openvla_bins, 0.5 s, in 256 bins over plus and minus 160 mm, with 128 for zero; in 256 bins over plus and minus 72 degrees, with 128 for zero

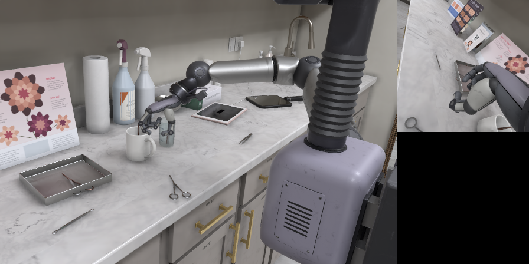R -112 11 961, -12 99 12, -97 -10 -20, 14, tips 14 20 90, 14 58 91, 5 36 63, -8 34 56. Camera 558, 6 -92 -38

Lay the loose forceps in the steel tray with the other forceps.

141 154 160 136 124 125 46 128 128 128 128 128 128 128 128 128 128 128 128
